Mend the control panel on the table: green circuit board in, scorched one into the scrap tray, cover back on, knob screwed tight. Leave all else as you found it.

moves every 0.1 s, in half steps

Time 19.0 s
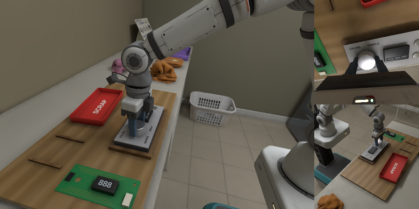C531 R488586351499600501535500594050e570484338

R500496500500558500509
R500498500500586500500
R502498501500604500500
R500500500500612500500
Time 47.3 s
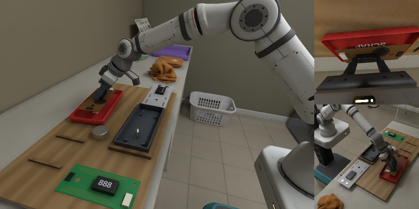C531 R444582400444582507488500401056e556502360

hold
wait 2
R501508498
R501518498
R500534500
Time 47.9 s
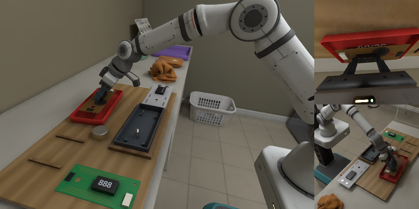C531 R444584399444582507488500401056e556502360

R500542500
R500538500
R500524500
R501512498
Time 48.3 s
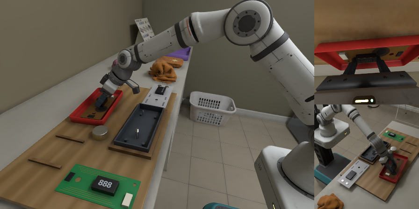C531 R444592399444582507488500401056e554505361

R500504500500500500513
hold
hold
hold
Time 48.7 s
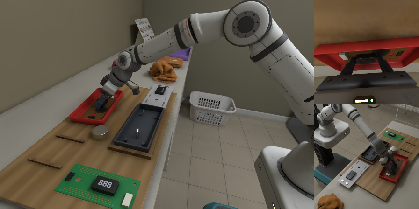C531 R444592399444583507489500401069e554505361

hold
hold
R500486500
R501470498500500500495
R504456488
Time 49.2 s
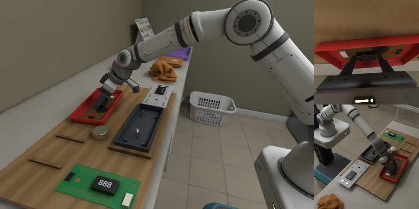C531 R444589399444582507488500401067e554504361

R510452473500500500495
R519464444502502501495
R527482416502502501495
R532492395500502503495
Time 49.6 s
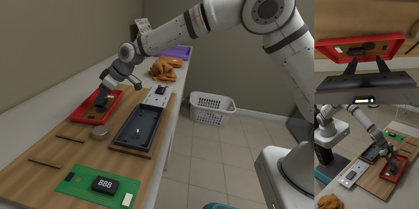C531 R447582388443582508487501401057e559496354

R536494390499504504495
R538494387501506506495
R537494386501504506495
R534494386501504506495
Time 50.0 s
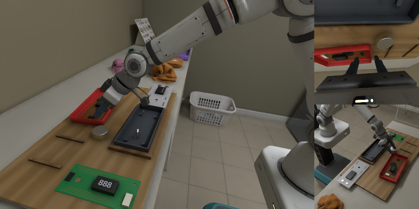C531 R455581364440579510484501401047e567486342

R534494389500506507500
R532494395500506507500
R532496402499504504500
R531496404499504504500
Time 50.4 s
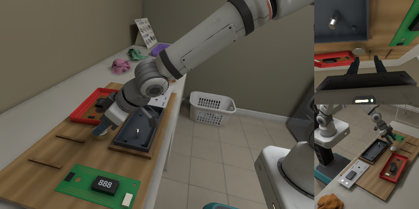C531 R461580342437576513481500402044e574481331

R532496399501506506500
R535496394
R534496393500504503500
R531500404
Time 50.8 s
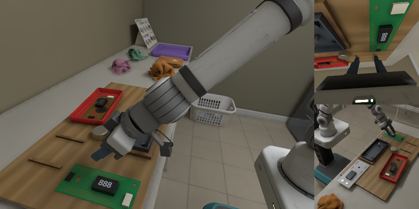C531 R468579320435574515477500403044e579479322

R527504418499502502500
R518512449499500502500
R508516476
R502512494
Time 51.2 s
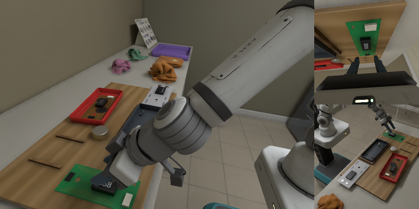C531 R472581308434573516477500403044e580479317

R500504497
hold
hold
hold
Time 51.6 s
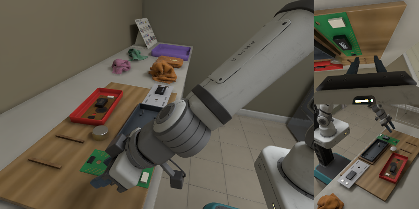C531 R472582307434574515477500403044e579479316

R506498509
R512496521
R523492539500498497500
R531490552499496494500
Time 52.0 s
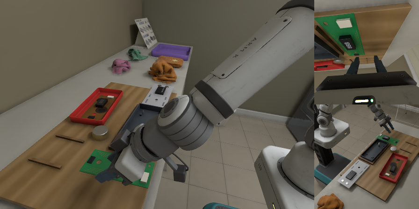C531 R474581311435574515478500403044e582477319

R532492558
R529498551500498497500
R518508533
R508512516
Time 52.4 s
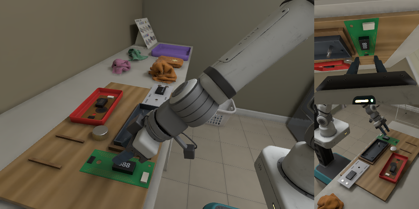C531 R480580321436576513479500402044e587475323

R502510504
hold
hold
hold
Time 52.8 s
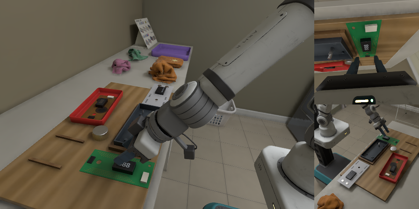C531 R481582322436576514479500402044e586475323

R500512500
R501524498
R501538498
R502544497498500499495
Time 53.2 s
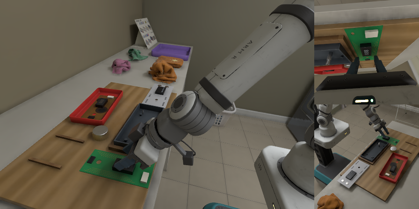C531 R481588322436576513479500402044e583476323

R501540498
R501530498500500500495
R500516500500500500495
hold
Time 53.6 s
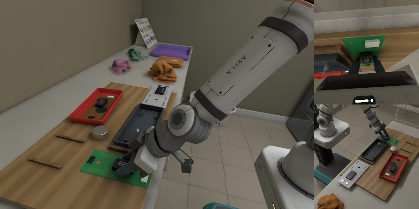C531 R481593322436576513479499402034e579479322

R500500500500500500495
R500498500500500500495
hold
R500500500500500500495
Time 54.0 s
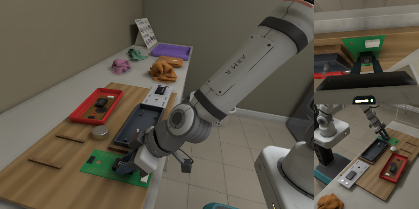C531 R481593322436576513479499402031e578479322

hold
R501500498500500500495
R500498500500500500504
hold
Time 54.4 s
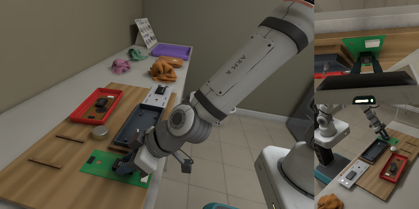C531 R481593322436576513479500402030e578479322

hold
hold
hold
R500488500
R500472500
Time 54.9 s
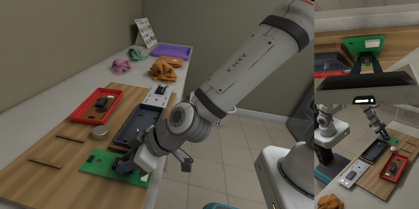C531 R480591322436576513479500402030e579478322

R500450503
R501438508
R504444528502494501500
R507462545500486500500
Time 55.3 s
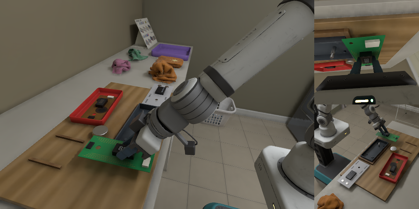C531 R481580326436576512482500402030e587474325

R507482542500482500500
R504494528500482500500
R501498516500486500500
R502498511500492500500
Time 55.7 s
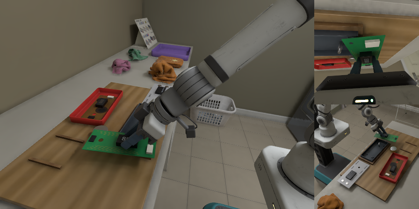C531 R482579331435576504493500400030e590473329

R501498508501494498500
R501498506501494498500
R501498506498494499500
R501498506498492499500e501500506
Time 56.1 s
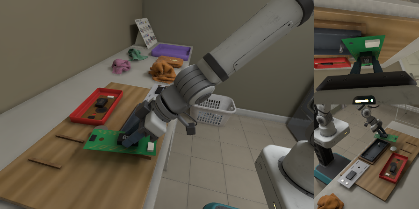C531 R483578332435576502497500400030e590472329

R500500507500492497500e505508506
R502496504500492497500
R502486504498488499500
R502494507497486500500
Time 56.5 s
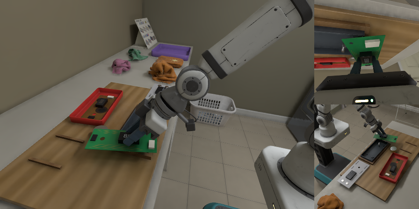C531 R483579334436577500501501400030e590473330

R500500510497482500500
R502498514499474502500
R506496526499456502500
R507494538499440502500
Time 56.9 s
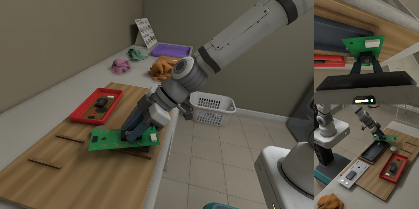C531 R484578338438577484525500403030e590473334

R510496547499428502500
R515496551499422502500
R517498555500420500500
R519496556500420500500
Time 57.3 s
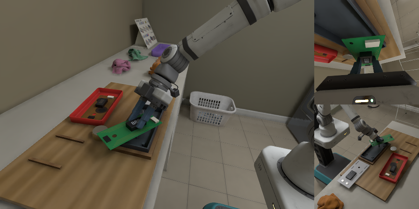C531 R487578349456577453573500432030e583478346

R521496560500422500500
R523498564500426500500
R521500570500444500500
R518504567500466500500
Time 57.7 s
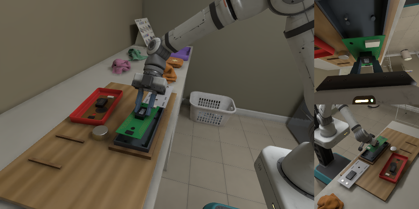C531 R492578363482577439596501473030e573487358

R511510545500484500500
R505514521
R501512506
hold
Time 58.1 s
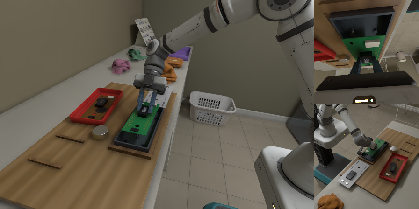C531 R493580368485577438597500477030e571490362

hold
hold
R500502500
R500506500
R500512500
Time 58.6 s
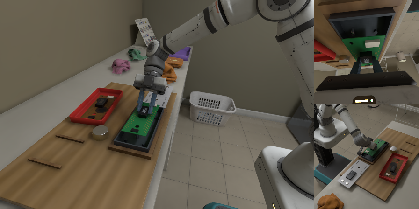C531 R493581368485577438597500477030e571490362

R501516498
R501522498
R500526500
R500528500
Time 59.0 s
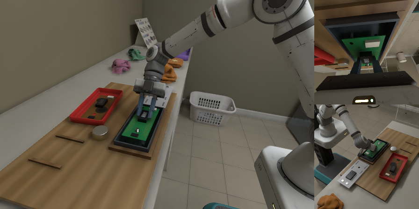C531 R493585368485577438597500477030e569492363

R500526500503500500500
R502522501
R500518500
R500510500
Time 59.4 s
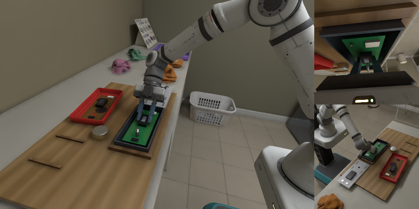C531 R493590368485577438597500477030e567493364

hold
hold
R502500501500500500513
hold
hold
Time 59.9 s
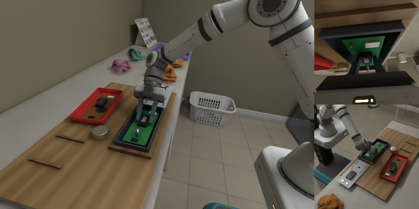C531 R493591368485577438597500477043e567494364

hold
R498496499
R500486500
R500472500
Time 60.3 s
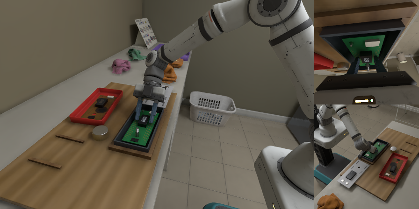C531 R493590368485577438597500477043e568493364

R502450504
R502436511500502500539
R510442534500506500500
R515460561500516500500
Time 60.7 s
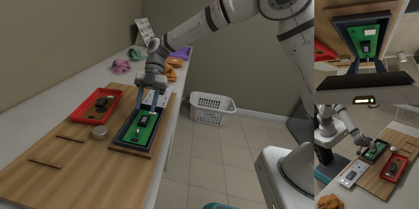C531 R494578371484577439597500475045e572489363

R516480583500540500500
R518492595503562500500
R516498596504576498500
R515500595502580497500
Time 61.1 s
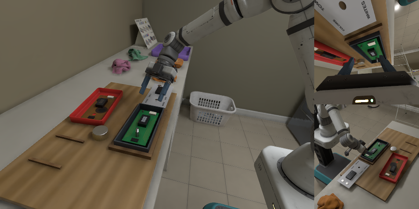C531 R497575390462578451579500439081e582485366

R516500593502582497500
R518500595502584497500
R519500596502584497500
R521500597502582497500
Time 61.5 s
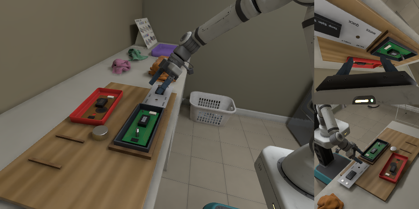C531 R501575410442579482530500404082e590480365

R524500602502578497500
R528500604502572497500
R526508596502550497500
R521514577501524498500
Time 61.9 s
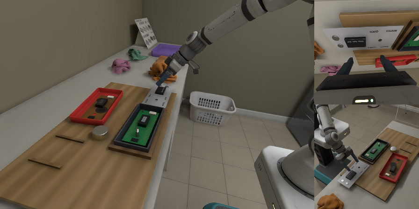C531 R507576432442580512480500402082e593480366

R513522547500508500500
R505524521
R500516503
R500508500501500498500
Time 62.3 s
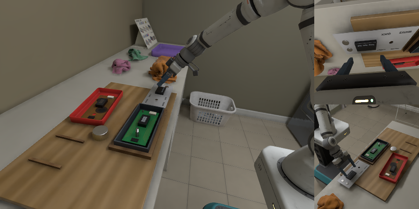C531 R508580438442580514477500403082e592482370

R501500498
hold
R498500499
R500512500
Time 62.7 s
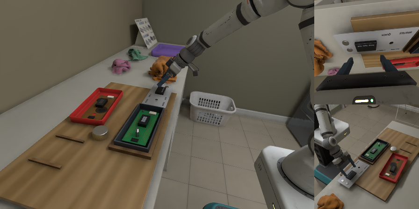C531 R508580438443581514477501403082e591482370

R500524500
R500536500
R498542499500500500495
R500540497
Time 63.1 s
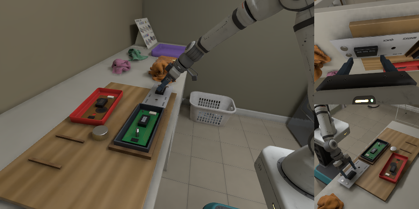C531 R508587438443581514477501403082e589484373

R501530498500500500495
R501516498500500500495
hold
R500500500500500500495
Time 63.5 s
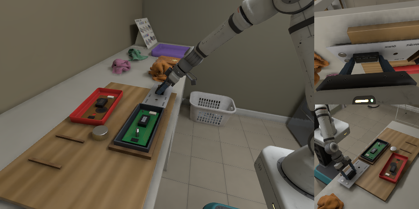C531 R508591438443581514477501403072e588486374

R500500500500500500495
hold
R500500500500500500495
R500500500500500500495
R500500500500500500504
hold
R500498500
R500486500
